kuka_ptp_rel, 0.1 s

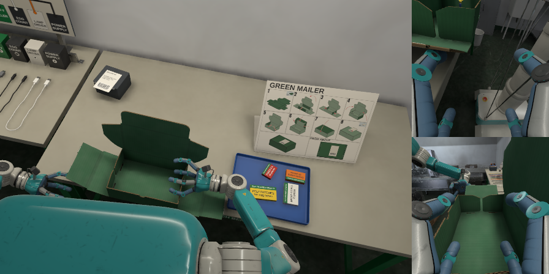R joints 13 32 -32 84 -49 57 -145, 397 -107 974, 11 99 -1, 68 -8 -73, 88, tips 0 -51 123, 50 0 123, 0 51 123, -52 0 123. L joints 8 44 -25 73 -60 82 -146, 331 276 889, -10 -94 -33, -61 -20 77, 112, tips 0 62 123, 62 0 123, 0 -63 123, -63 0 123. Torso joints 590. Base. Camera -133 -191 1983, 57 -1 -82, 7 -100 6

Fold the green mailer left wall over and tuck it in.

R: GRIP(102.2)
L: PTP_REL {A1 2.53, A2 -0.37, A3 -1.06, A4 -0.10, A5 -0.64, A6 1.91, A7 -0.52}
L: GRIP(111.4)
